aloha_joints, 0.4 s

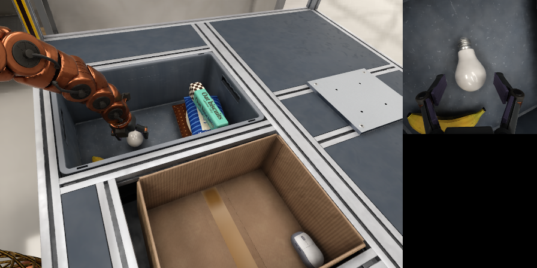R joints -16 16 -16 22 44 9 119, 587 332 53, 25 19 -95, 91 -39 16, 84. Torso joints 505. Camera 505 -291 778, 33 57 -75, 91 -40 9
[-0.283, 0.278, -0.281, 0.384, 0.765, 0.161, 2.080, 0.87, 0.505]

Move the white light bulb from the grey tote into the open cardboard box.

[-0.274, 0.297, -0.285, 0.376, 0.761, 0.148, 2.087, 0.87, 0.505]
